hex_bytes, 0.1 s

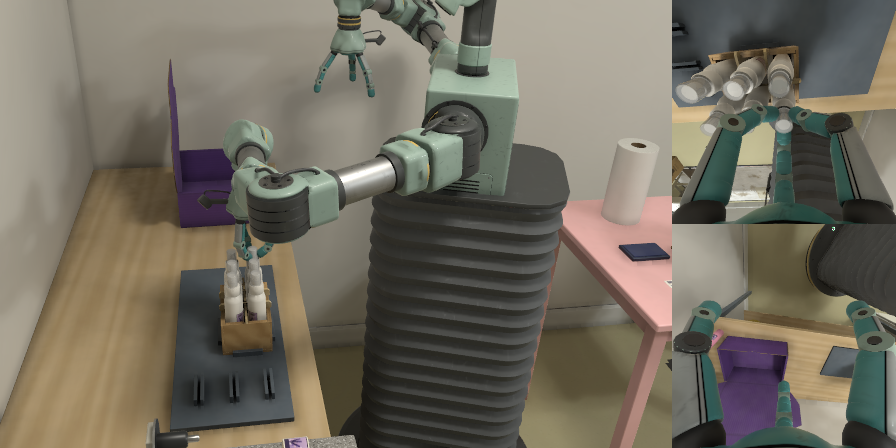R 44 536 1748, 0 100 0, -20 0 -98, 142, tips 0 -82 147, 71 41 147, -71 41 147. L -153 722 1197, 0 100 0, -57 0 82, 14, tips 0 15 146, 13 -7 146, -14 -8 146. Base. Camera 905, 1 48 88, 100 -3 0

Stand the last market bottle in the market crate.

800800800800800800000800800800800800800800800800800800800800800800FFF800800800800800800800800800800800800
